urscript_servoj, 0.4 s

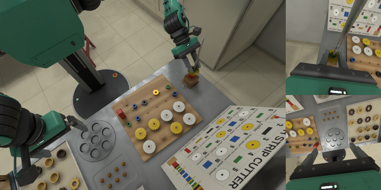R joints 106 27 -88 89 -76 99 -116, 603 -92 1047, 0 0 -100, 0 -100 0, 110. L joints 75 87 -86 121 48 -44 -130, 581 456 881, 74 -2 -67, -3 -100 0, 31. Torso joints 532. Camera 816 95 1457, -42 15 -90, 57 81 -13
servoj([1.8506, 0.4671, -1.5396, 1.5597, -1.3220, 1.7284, -2.0251]) # right
rq_move(0) # right
servoj([1.3054, 1.5169, -1.4972, 2.1076, 0.8411, -0.7631, -2.2649]) # left
rq_move(183) # left
set_torso([0.532])

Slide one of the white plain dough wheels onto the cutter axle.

servoj([1.8510, 0.4676, -1.5393, 1.5611, -1.3217, 1.7285, -2.0241]) # right
servoj([1.3116, 1.5379, -1.4886, 2.1307, 0.8565, -0.7734, -2.2736]) # left
rq_move(172) # left
